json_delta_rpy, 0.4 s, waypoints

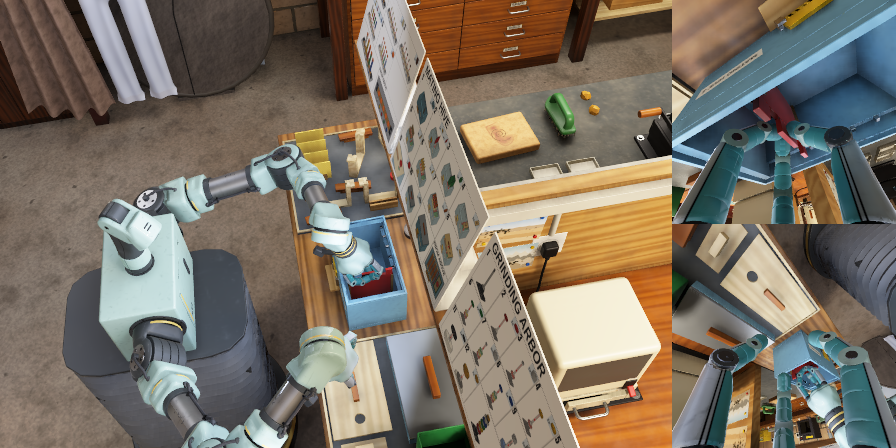R 440 -322 229, 14 34 -93, -34 90 28, 59, tips 0 -31 153, 35 20 152, -35 20 152. L 551 -52 114, 35 2 -94, -3 100 1, 1, tips 0 11 144, 5 -5 143, -5 -5 143. Base. Camera 414 -936 1527, 5 60 -80, 98 -16 -7

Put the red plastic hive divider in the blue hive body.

{"right": {"position": {"x": 0.0, "y": 0.2, "z": 0.1}, "grip": 0.13, "thumb": {"thumb_x": 0.0, "thumb_y": 15.7, "thumb_z": -6.0}, "index": {"index_x": -22.0, "index_y": -12.8, "index_z": -5.5}, "middle": {"middle_x": 19.0, "middle_y": -10.7, "middle_z": -5.5}}, "left": {"position": {"x": -0.1, "y": -0.1, "z": 0.2}, "grip": 0.13, "thumb": {"thumb_x": 0.0, "thumb_y": -21.0, "thumb_z": -14.1}, "index": {"index_x": -22.8, "index_y": 15.0, "index_z": -19.9}, "middle": {"middle_x": 22.9, "middle_y": 15.0, "middle_z": -20.0}}}
